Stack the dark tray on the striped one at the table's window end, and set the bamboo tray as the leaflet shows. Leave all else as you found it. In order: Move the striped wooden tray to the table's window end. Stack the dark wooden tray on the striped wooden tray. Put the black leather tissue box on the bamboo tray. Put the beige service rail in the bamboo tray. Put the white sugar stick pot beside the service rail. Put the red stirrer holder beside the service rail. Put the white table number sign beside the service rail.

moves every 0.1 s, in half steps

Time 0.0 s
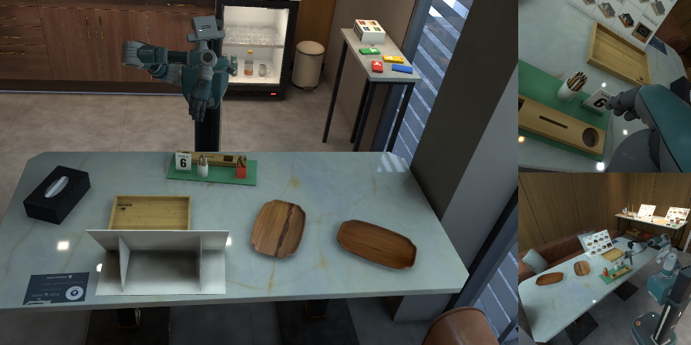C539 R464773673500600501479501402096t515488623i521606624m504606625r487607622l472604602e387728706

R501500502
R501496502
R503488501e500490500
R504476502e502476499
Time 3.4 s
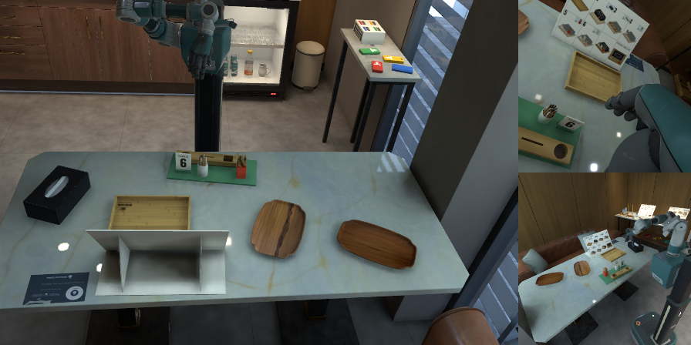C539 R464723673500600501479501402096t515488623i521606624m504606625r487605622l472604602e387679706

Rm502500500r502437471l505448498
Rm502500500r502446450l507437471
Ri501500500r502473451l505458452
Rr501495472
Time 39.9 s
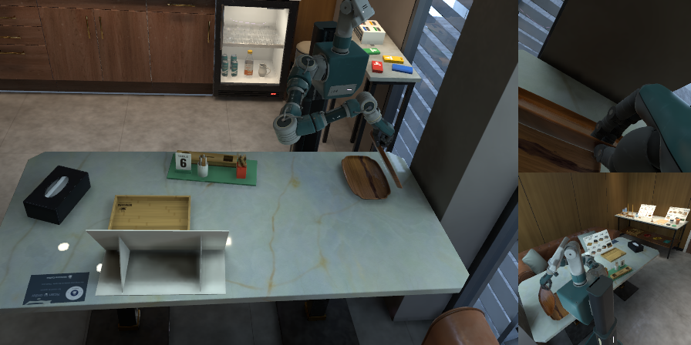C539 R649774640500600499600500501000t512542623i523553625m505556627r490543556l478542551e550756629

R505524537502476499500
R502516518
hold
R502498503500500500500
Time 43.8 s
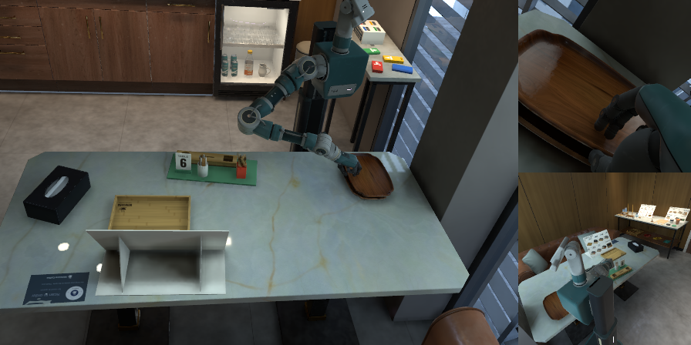C539 R627819642525597502597474505022t516532622i524570625m506568625r490541562l478540556e513768656

Rt499483502i500497500m500499500r500500502l500500502
Rt499483502r500500502
Rt499483503
Rt498483503r500499502l501500501
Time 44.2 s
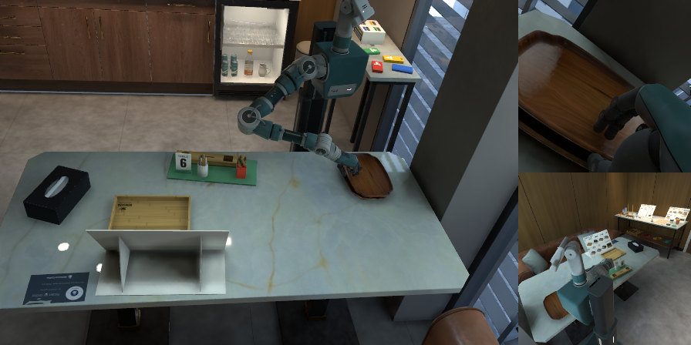C539 R627819642526597501597474505023t516529622i524567625m506567625r490541564l478540558e513768656

Rt498483503
Rt498482502
Rt499491501i500496500m500496500l500499501
Rt499494501
Rt499495501m500496500
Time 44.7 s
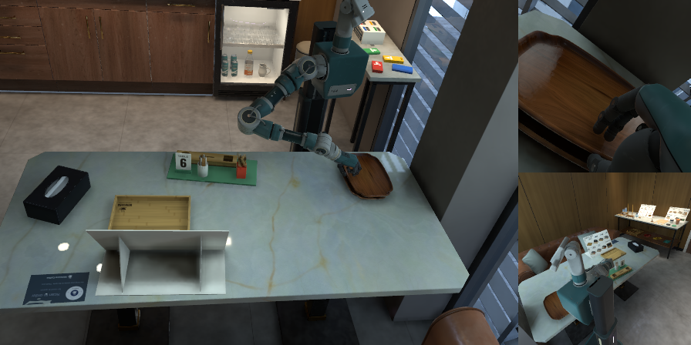C539 R627818642525597501597475505020t516529623i524564625m506564625r490540566l479539559e513768656

Ri500496500m500495500
hold
Rt499493502i500496500m500495500
Ri500496500m500495500
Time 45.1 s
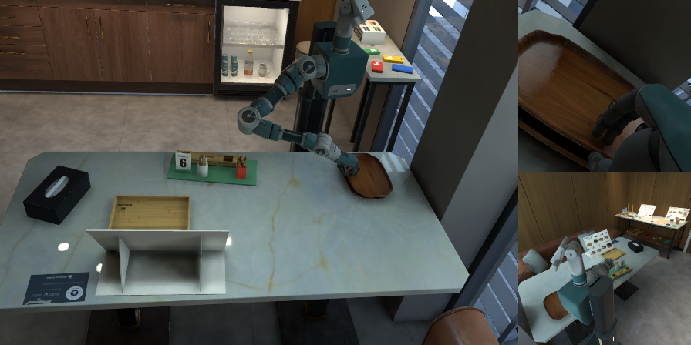C539 R627819642525597502597475505014t516530623i524560625m506559625r490540566l479539560e513768656

Ri500496500m500495500
Ri500496500m500495500
Ri500496500m500495500
Ri500496500m500496500
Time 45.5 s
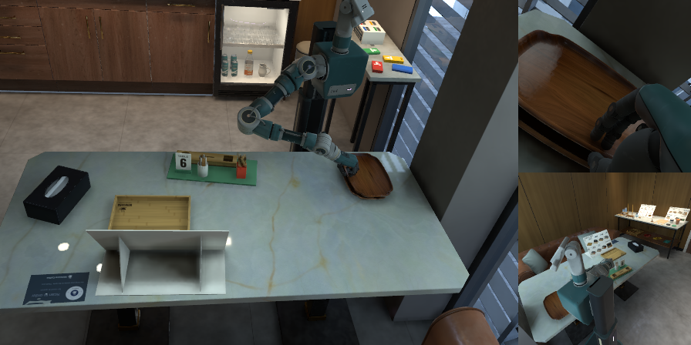C539 R627819642525597502597475505009t516530623i524555625m506553625r490540566l479539560e513768656

Ri500496500
Rt500502500i499498499m500498498
Rt501516496i498493497m499492496r500500498l500501498
Rt502527490i497488494m499487492r500500497l501500497
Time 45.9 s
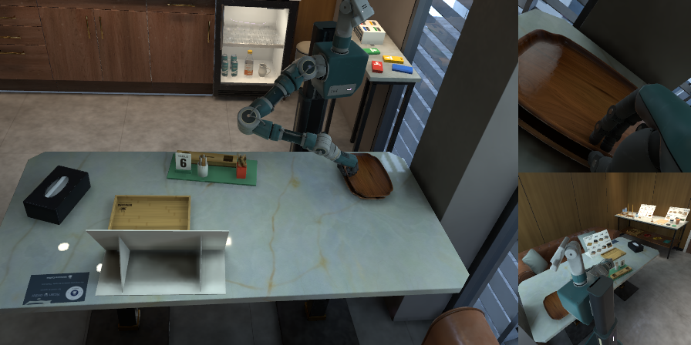C539 R627819642525597502597475505003t516533623i523551624m506550624r490540566l478539559e513768656

Rt503528488i497488494m499485491l501501497
Rt503529487i497488494m499483490r500500497l501501497
Rt504529487r500500497
Ri496489495l500500498
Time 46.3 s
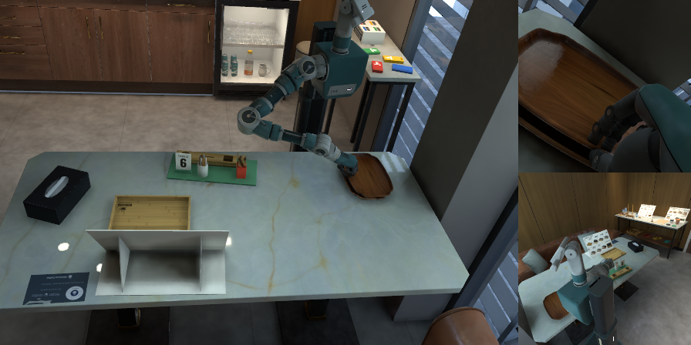C539 R627819642525597501597475505000t516534623i526547623m506549624r490540562l479540555e513768656

Rr500500497l500500498
hold
R505500504m498484491r500501497l500501498
R515500505
